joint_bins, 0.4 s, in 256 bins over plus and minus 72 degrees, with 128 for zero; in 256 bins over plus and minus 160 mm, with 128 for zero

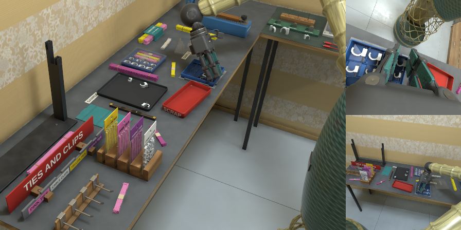R joints 142 50 22 104 -33 -88 20, 579 -375 46, -55 27 -79, 8 96 27, 26. Torso joints 433. Base. Camera 343 949 841, 22 -77 -60, -94 -33 8

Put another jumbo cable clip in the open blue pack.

128 128 128 128 128 128 128 93 128 128 128 128
